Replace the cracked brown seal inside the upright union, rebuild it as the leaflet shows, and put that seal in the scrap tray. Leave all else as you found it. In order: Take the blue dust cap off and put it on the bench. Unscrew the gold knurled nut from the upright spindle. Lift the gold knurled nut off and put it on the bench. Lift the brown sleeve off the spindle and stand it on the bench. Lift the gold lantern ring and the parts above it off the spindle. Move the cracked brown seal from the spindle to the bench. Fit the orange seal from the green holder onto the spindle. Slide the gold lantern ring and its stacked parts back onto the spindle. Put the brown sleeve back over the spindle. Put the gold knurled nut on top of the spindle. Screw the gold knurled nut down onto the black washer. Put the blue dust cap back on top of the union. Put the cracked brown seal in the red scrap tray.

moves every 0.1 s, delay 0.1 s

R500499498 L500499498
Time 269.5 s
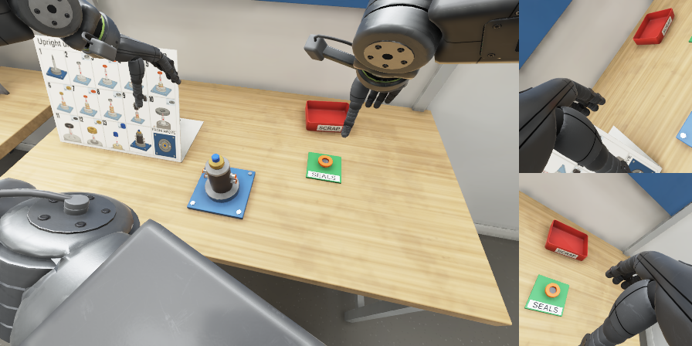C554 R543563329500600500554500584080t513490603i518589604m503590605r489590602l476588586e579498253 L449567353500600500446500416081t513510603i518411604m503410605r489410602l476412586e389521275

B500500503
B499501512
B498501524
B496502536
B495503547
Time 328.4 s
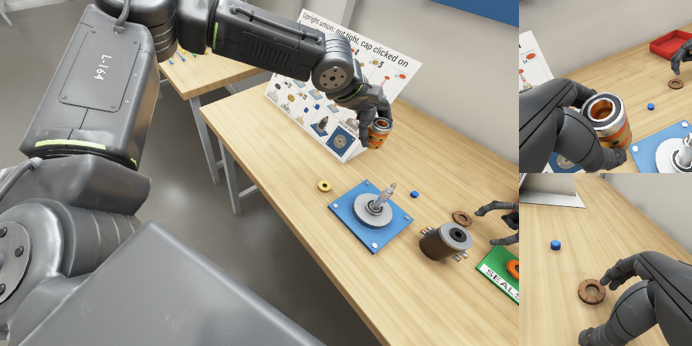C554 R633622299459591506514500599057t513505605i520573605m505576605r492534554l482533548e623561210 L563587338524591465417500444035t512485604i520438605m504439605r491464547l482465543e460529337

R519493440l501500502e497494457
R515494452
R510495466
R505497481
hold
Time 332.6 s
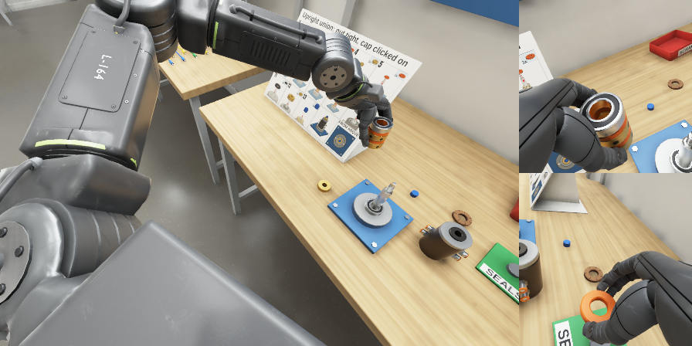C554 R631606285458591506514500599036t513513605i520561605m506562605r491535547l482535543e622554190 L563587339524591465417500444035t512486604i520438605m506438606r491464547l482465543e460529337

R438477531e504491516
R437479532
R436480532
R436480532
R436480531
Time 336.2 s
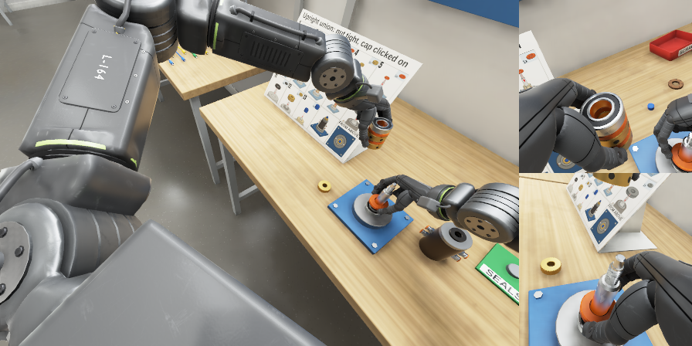C554 R572617315458591506513500599036t513513605i520561605m505561605r491536547l482535543e621556226 L563587338524591465417500444035t513485604i519438606m505439606r491464547l482465543e460529337

R499509499t500499500i500501500m501502500r500499500
Rt500498500i500502500m500502500
Rt500498500i500503500m500503500
Rt500495500i500507500m500507500r500500501l500499501
Rt500493500i500510500m500510500l500500502 Lt500479495
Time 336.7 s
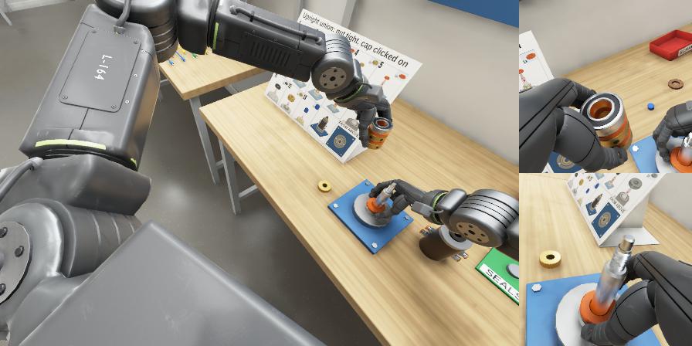C554 R572620315458591506513500599044t513509605i520566605m506566605r492535547l482535543e621558226 L563587338524591465417500444035t513485604i519438606m505439606r491464547l482465543e460529337

R499498499t500496500r500499505l500499503
R499491499r500499504l501498503
R499481499l500498504e501488500
R499465499t499500500r500500502l500500502e502478498
R499451499l500500502
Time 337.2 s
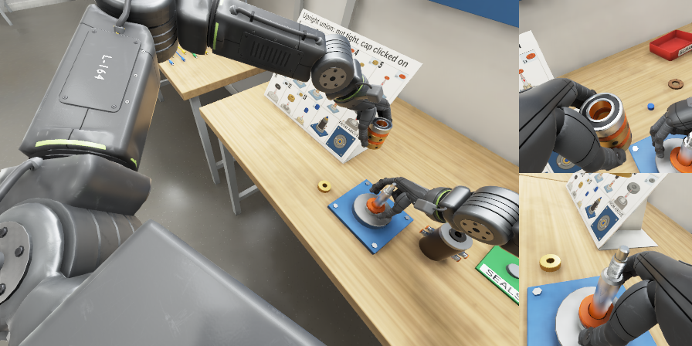C554 R572617315458591506514500599056t513505605i520573605m506574605r492534552l482533548e621557226 L563587338524591465417500444035t511485604i519438606m505438606r491464547l482465543e460529337

R499440499r500500502
R500437497t500497500i500503500m500503500 L499498497
R509449491500500498500t500491500i500509500m500508500r500500502l501500501 L502498490
R520466483501499496500m500508500 L506498480501500500500t503479495m500510496
R528487477502498490500 L512499463502500500500
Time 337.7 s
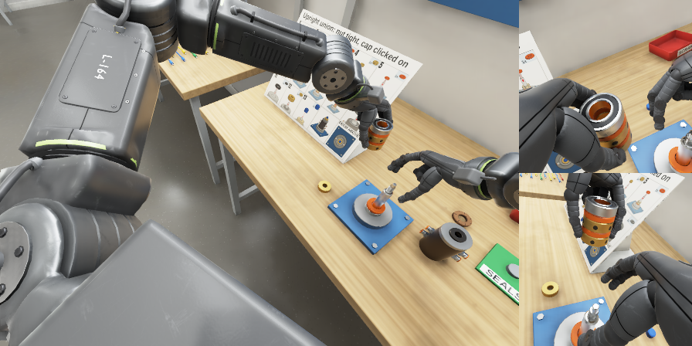C554 R573594314459591506514500599067t512499605i520580606m506579605r492534555l482533549e622546222 L563587337524591465417500444035t511485604i519438606m505438606r491464547l482465543e460528337

R532501473503497484500e503495470 L517500449503500500500
R537512469503496480500 L518505444503500500500
R541518466503496478500 L516511450
R543520465502496479500 L510521467e524509500
R541520467502497480500 L504528483e517517503
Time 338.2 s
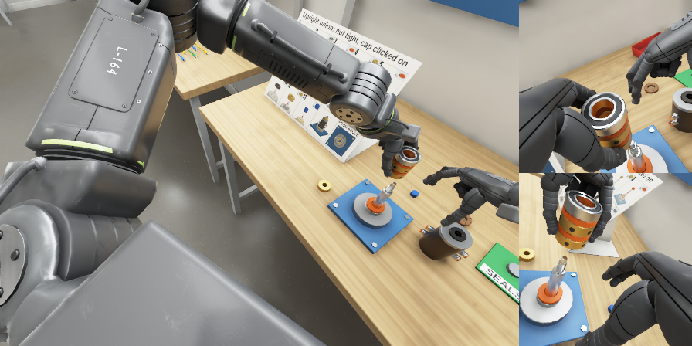C554 R589596303482598509508492599074t512496605i520582605m506582605r492534555l482533550e624544208 L570589318523592468417502444035t512485604i519438606m505439605r491464547l482465543e469524335

R533516473501498484500 L500529495e509520505
R522512480501498489500 L498526499e505520505
R511505489500499494500 L497516500e503513503
R504502495 L497507500501500500500
R500500498500500499500 L498501500
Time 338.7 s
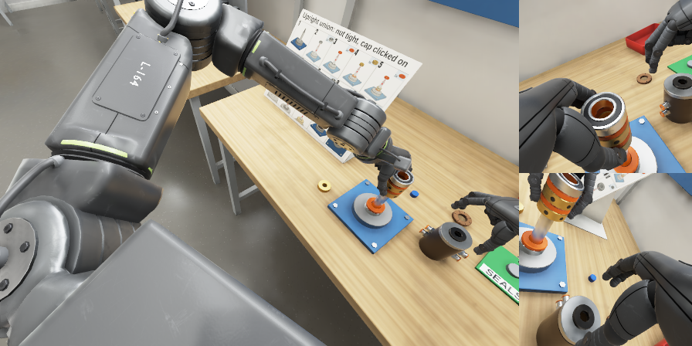C554 R602602293500599511504489599074t512496605i520582605m506582605r492534555l482533550e623547195 L571600316524592468417502444035t512485604i519438606m505439605r491464547l482465543e474531336

hold
hold
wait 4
R498506499 L498499500498500499500
R498514499t500502500i500497500m500497500 L498500500496500499500
R498523499t500503500i500498500m500498500 L498503500
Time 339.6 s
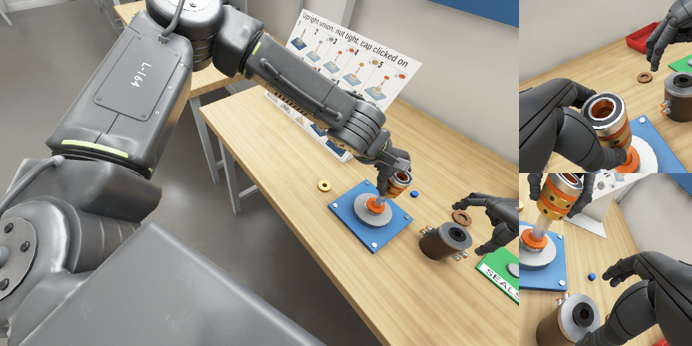C554 R602602293500599511504489599074t512496605i520582605m506582605r492534555l482533550e623548194 L571600316524592468417502444035t512485604i519438606m505439605r491464547l482465543e474531337

R498528499t501517501i499492501m499492500r500500499l500500499 L499507500
R498526499t500502500i500498500m500498500r500500501l500500501 L499511499499500500500
R499521499t500510500i500494500m500494499r500500499l500500499 L499514499
R499512499t501520498i500489500m500489499r500500498l500500498 L498519499
R499507499t502536493i499481499m499481497 L499523500
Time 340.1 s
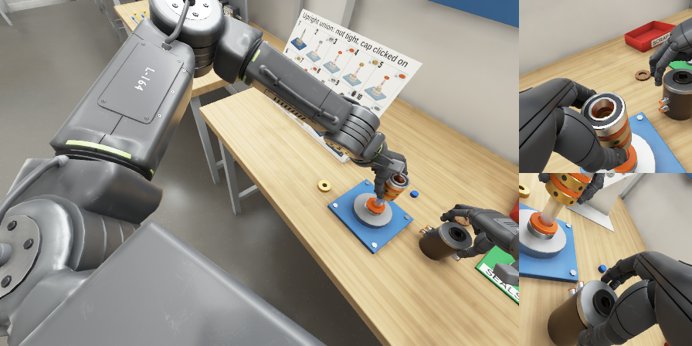C554 R602613293500599511504489599059t513505605i520576606m505576605r492534555l482533550e623551196 L571604316524591465417500444035t512486604i519438606m505439605r491464547l482465543e474535337

Rt503537491i499482498m499483497r500500498l501500498 L499525500
Rt503539488i498479496m500480495r500500498l501500498 L499525500t502484497i500508498m500507498e504520502
Ri498479496m500479495r500500498 L499520500t501494499i500503499m500502499e503514501
Rr500500498l500500498 L499514500t500501500i500499500m500499500
Rm500480495r500500498l500500498 L499508500t500501500i499499500m500499500
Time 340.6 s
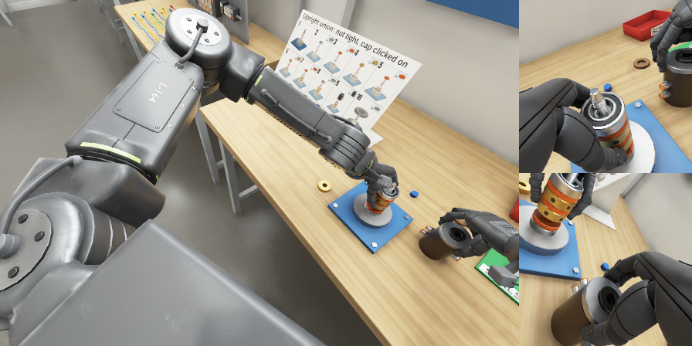C554 R602614293500599511503489599049t513509605i520571605m505571605r492534552l483533546e624552196 L571615316524591465417500444035t512486604i520438605m505438605r491464547l482465543e476543339

Lt500501500i500498500m500498500
Ri498480497r500500498l500501498 Lt500502500i500498500m500498500
Lt500505500i500494500m500495500r500501501l500500501
Lt501509500i500490500m500490500l500500502
Rt504539488r500501499l500501499 L499498499t501507500r500501505l501502504
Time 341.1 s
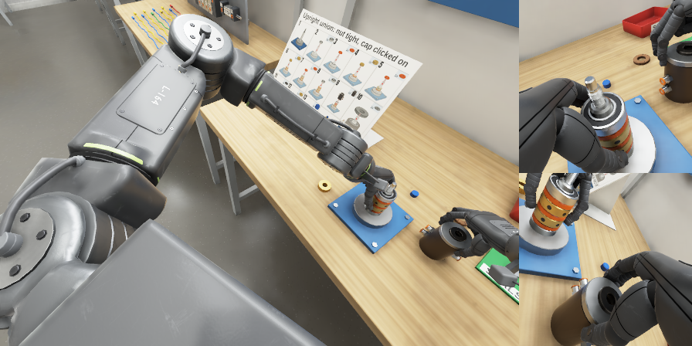C554 R602614293500599511503489599049t513509605i520571605m505571605r492533549l482534544e624552197 L571616316524591465417500444042t512489604i519434605m505435605r491464547l482465543e476545339

L499491499r500501504l500501503
L499481499l501502504
L499465500r501501503l501501503
Rr499501499 L499451500t500496500i500502500m501503500r500500504l501501503e495458494
L498440501t500497500i500501500m501501500r500500503e491449491
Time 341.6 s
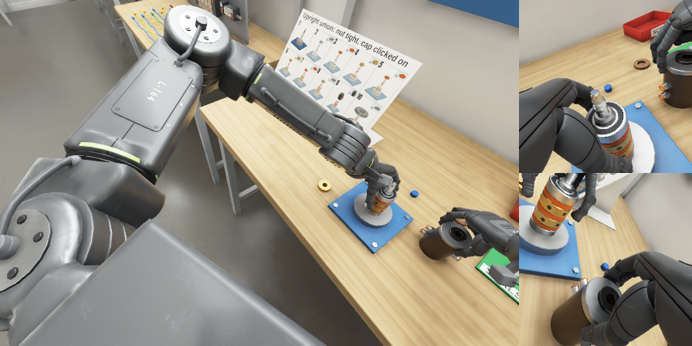C554 R602614293500599511503489599049t513509605i520571605m505571605r492534548l482535543e623552196 L571611316524591465417500444058t513496604i520426605m505426605r491466552l482467548e475541338

L495441503t500490500i500504500m500504500r500500501l500499500e489450489
L487466508503497503500t500497500r500500501l500499500e488467492
L479496514506494506500t500493500i500504500m500504500r500500499e490486497
L473522519510490510500t500502500i500501500m500501500r500500501l500500501e494501501
L471534522512488512500t500502500e499508503
